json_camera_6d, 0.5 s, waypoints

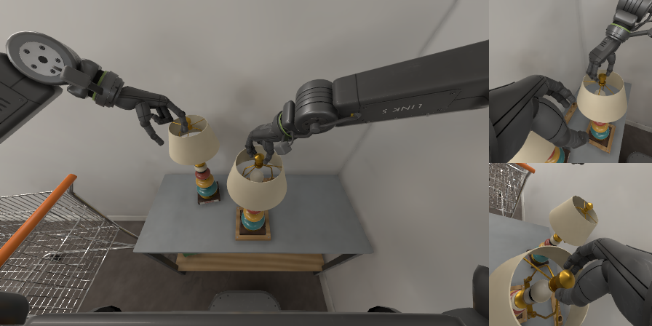R 41 -18 449, 0 67 74, -75 -49 44, 31, tips 13 18 105, 20 61 105, 5 61 105, -8 33 55, -18 32 50. L -165 -66 371, 36 82 44, -67 56 -49, 47, tips 12 -9 105, 20 -69 105, 5 -69 105, -8 -34 55, -18 -32 50. Base. Head 0 48. Camera 806, 0 -67 -74
{"right": {"position": [0.041, -0.018, 0.449], "rotation": [-0.664, 0.556, -0.501, -0.748, -0.495, 0.442], "gripper": 0.031, "thumb": [0.013, 0.018, 0.105], "index": [0.020, 0.061, 0.105], "middle": [0.005, 0.061, 0.105], "ring": [-0.008, 0.033, 0.055], "little": [-0.018, 0.032, 0.050]}, "left": {"position": [-0.165, -0.066, 0.371], "rotation": [0.652, 0.115, -0.750, -0.667, 0.558, -0.494], "gripper": 0.047, "thumb": [0.012, -0.009, 0.105], "index": [0.020, -0.069, 0.105], "middle": [0.005, -0.069, 0.105], "ring": [-0.008, -0.034, 0.055], "little": [-0.018, -0.032, 0.050]}, "base": [0.000, 0.000, 0.000], "head": [0.001, 0.836]}

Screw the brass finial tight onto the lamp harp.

{"right": {"position": [0.041, -0.019, 0.447], "rotation": [-0.655, 0.561, -0.506, -0.755, -0.488, 0.438], "gripper": 0.016, "thumb": [0.012, 0.026, 0.105], "index": [0.020, 0.053, 0.105], "middle": [0.006, 0.054, 0.105], "ring": [-0.008, 0.033, 0.055], "little": [-0.018, 0.033, 0.049]}, "left": {"position": [-0.165, -0.066, 0.371], "rotation": [0.652, 0.115, -0.750, -0.667, 0.557, -0.494], "gripper": 0.047, "thumb": [0.012, -0.009, 0.105], "index": [0.020, -0.068, 0.105], "middle": [0.005, -0.068, 0.105], "ring": [-0.008, -0.034, 0.055], "little": [-0.018, -0.032, 0.050]}, "base": [0.000, -0.001, 0.000], "head": [0.001, 0.836]}
